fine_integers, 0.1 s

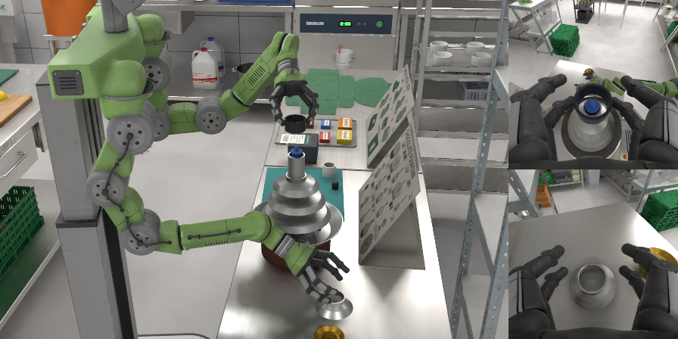R 576 -279 82, 79 -37 -49, -42 -91 0, 79, tips 18 -48 146, 18 48 146, -18 48 147, -18 -48 146. L 489 -9 443, 6 -86 -50, -100 -7 0, 75, tips 19 46 147, 18 -45 147, -18 -34 147, -18 34 147. Base. Camera 365 -1576 1149, 0 87 -48, 100 -2 -3
57604,-27889,8249,24747,-5524,14515,7930,1845,-4756,14634,1842,4774,14644,-1842,4798,14656,-1842,-4781,14649,48865,-924,44281,16496,-15347,9490,7472,1851,4551,14662,1842,-4521,14678,-1842,-3396,14713,-1842,3381,14695,0,0,0

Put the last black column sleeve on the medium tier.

57722,-27823,7964,24730,-5494,14524,7999,1845,-4771,14634,1842,4837,14642,-1842,4819,14657,-1842,-4808,14649,48758,-2711,41529,15943,-15702,9339,7453,1851,4497,14676,1842,-4580,14707,-1842,-1611,14317,-1842,1616,14307,1,7,2
